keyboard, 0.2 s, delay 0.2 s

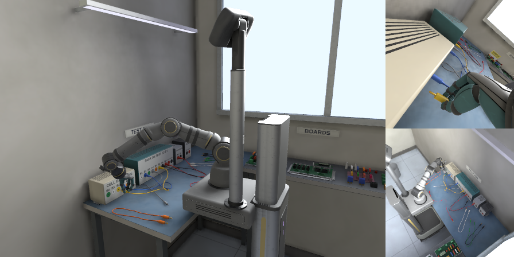R -349 572 1154, -13 99 4, 63 5 78, 6, tips 9 28 105, 17 46 106, 3 47 105. Base. Camera 625, 0 22 98, 100 2 0

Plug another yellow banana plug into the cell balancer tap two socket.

> a5 f1 w3 x6
